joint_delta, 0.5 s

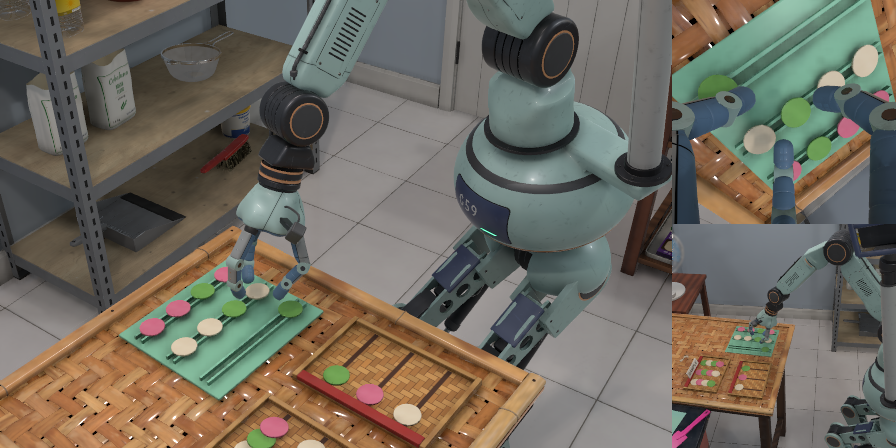R joints -8 24 107 12 17 36, 534 95 81, 36 13 -93, 73 -66 19, 51, tips 0 -33 146, 29 17 146, -29 16 146. Torso joints 172. Base. Camera 929 944 853, -43 -69 -58, -85 53 0

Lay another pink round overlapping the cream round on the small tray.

R607522481651526264501i500500500m500500500 B500500500
